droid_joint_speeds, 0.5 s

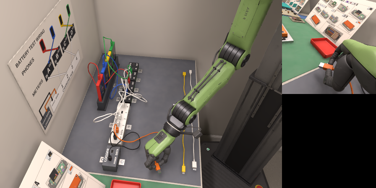R joints -2 1 75 -21 20, 504 -152 36, 28 19 -94, 94 -27 22, 3, tips 17 34 106, 19 58 108, 7 45 62, -10 42 56. Torso joints 925. Base. Camera 808 88 824, -47 -50 -73, -72 69 0

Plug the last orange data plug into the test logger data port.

[0.05, 0.10, 0.18, -0.16, -0.94, 1.00, 0.000, 0.000, 0.000, 0.000, 0.000, 0.000, 0.000, 0.000, 0.000, 0.000, 0.000, 0.000, 0.000, 0.000, 0.000, 0.000]
